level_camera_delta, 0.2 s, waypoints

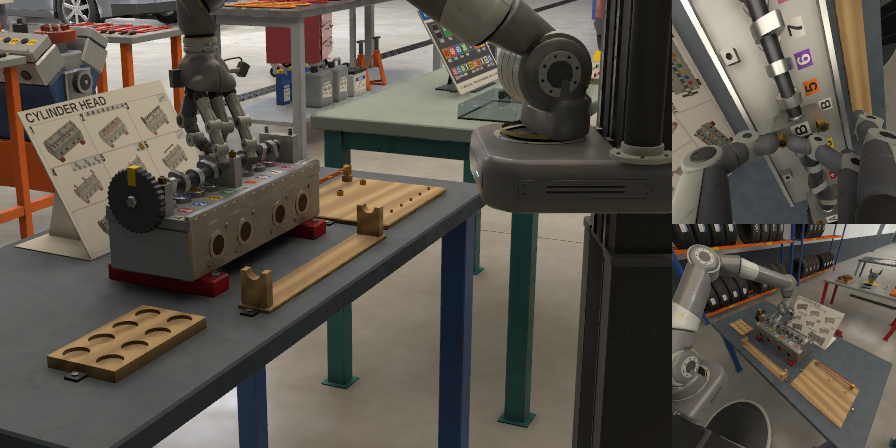R -237 416 1868, 3 100 -4, 64 -5 -77, 8, tips 0 -18 157, 30 95 176, 0 13 160, -30 95 176. Base. Camera 614, 0 29 96, 100 1 0

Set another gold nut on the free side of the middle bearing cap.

R499501500500526500492t500504498i500500500m500493497r500500500 B500500500
